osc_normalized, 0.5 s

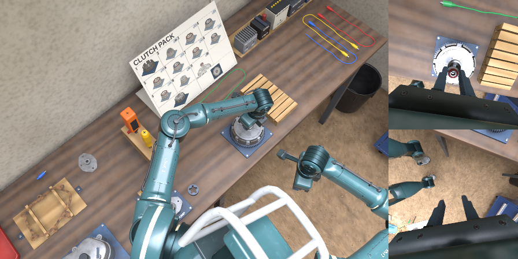R 384 -135 157, 2 1 -100, 100 0 2, 40. L 566 68 109, 7 11 -99, 86 -50 0, 27. Base. Camera -56 35 1328, 40 16 -90, 30 -95 -4

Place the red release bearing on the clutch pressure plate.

[0.000, 0.000, 0.000, 0.000, 0.000, 0.000, 0.27, 0.036, 0.007, -0.028, 0.000, 0.000, 0.000, 0.99, 0.000, 0.000, 0.000]
